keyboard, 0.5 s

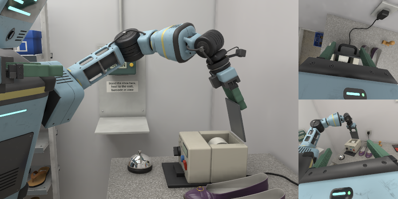R -212 54 602, 78 7 63, 63 -2 -78, 110. L 278 191 920, 47 88 4, 7 0 -100, 74. Camera 433, 0 19 98, 100 0 0

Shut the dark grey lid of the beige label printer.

L> a65 f35 s4 l5 x17
